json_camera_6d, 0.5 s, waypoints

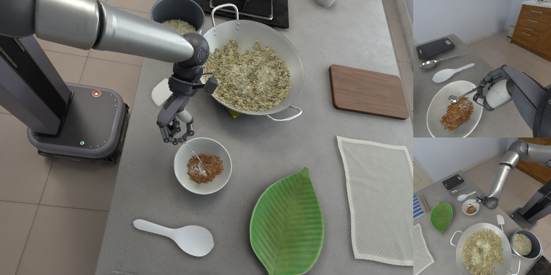R -55 10 579, 33 79 51, -90 42 -7, 0, tips 15 32 90, 16 42 91, 5 38 53, -8 37 47. Camera 682, 15 -36 -92
{"arm": {"position": [-0.055, 0.010, 0.579], "rotation": [0.267, 0.441, -0.857, -0.904, 0.422, -0.065], "gripper": 0.000, "thumb": [0.015, 0.032, 0.090], "index": [0.016, 0.042, 0.091], "middle": [0.005, 0.038, 0.053], "ring": [-0.008, 0.037, 0.047]}}

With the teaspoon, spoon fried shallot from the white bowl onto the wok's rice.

{"arm": {"position": [-0.083, 0.011, 0.595], "rotation": [0.383, 0.334, -0.861, -0.877, 0.424, -0.226], "gripper": 0.000, "thumb": [0.018, 0.046, 0.082], "index": [0.019, 0.029, 0.081], "middle": [0.005, 0.038, 0.053], "ring": [-0.008, 0.036, 0.047]}}
